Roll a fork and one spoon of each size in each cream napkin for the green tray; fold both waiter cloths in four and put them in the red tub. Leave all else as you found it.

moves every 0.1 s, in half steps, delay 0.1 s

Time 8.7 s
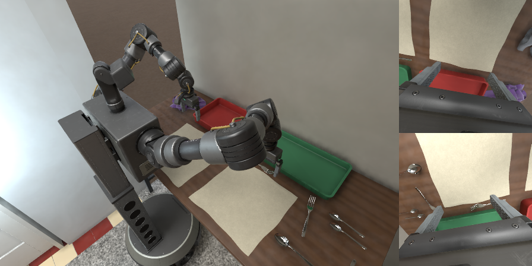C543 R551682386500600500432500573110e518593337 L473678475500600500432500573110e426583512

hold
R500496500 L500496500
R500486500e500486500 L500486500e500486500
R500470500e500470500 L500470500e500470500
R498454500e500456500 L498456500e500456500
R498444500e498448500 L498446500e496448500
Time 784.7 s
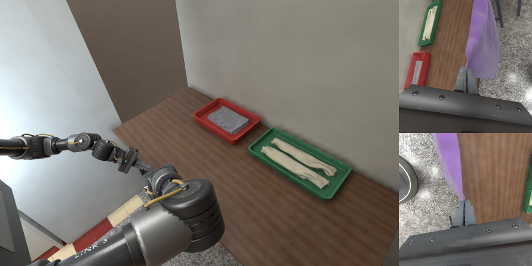C543 R475693348527593525567463564002e490591294 L425693401575566500443566452002e308652405

hold
hold
R500500498
L500498498
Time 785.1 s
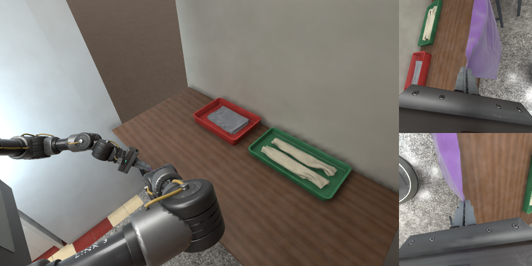C543 R475693348527593525567463564002e490591294 L425693401575566500443566452002e309652405

R500500498
hold
hold
hold
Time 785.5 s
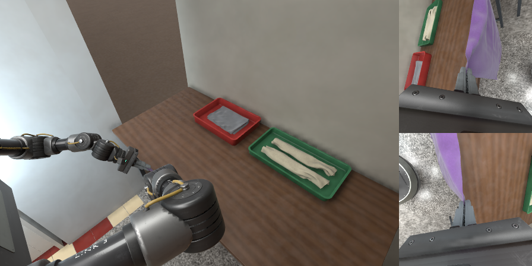C543 R475693347527593525567463564002e490591294 L425693400575566500443566452002e309652405

hold
hold
R502498498 L498500502
hold
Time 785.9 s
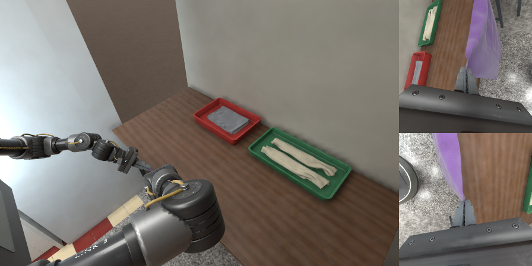C543 R475693347527593525567463564002e490591294 L425693400575566500443566452002e309652405

R502500496 L496500502
R502500498 L498500502
R502500496 L496500502
R504498498 L498500504
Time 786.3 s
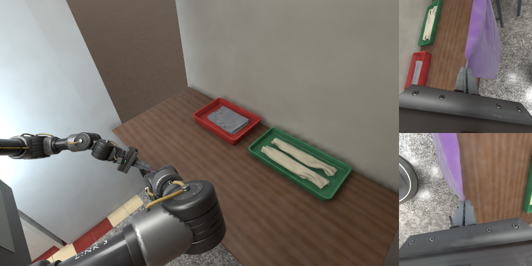C543 R475693347527593525568463564002e491591294 L424693401575566500443566452002e308652405

L496500502
R502500498 L498500502
R502500496 L496500502
R502500496
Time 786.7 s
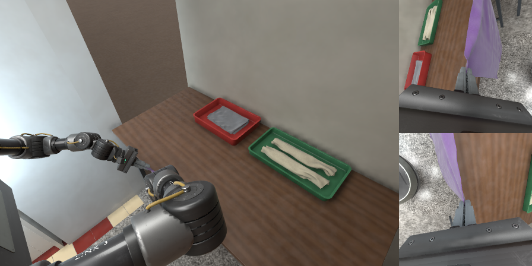C543 R476693346527593525568463564002e491591293 L424693402575566500443566452002e308651405

R504498496 L496500502
L496500502
R504500498 L496500504
R502500498
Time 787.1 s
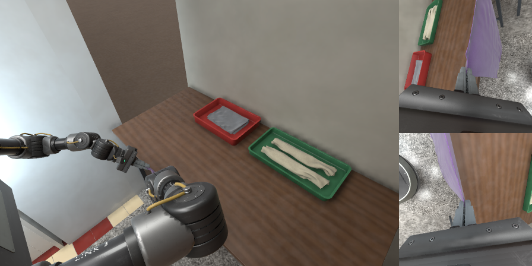C543 R476693346527593525567463564002e491590292 L423693402575566500443566452002e307651405

R504500496 L498500504
L496500504
R506500496
R500500500 L500500498
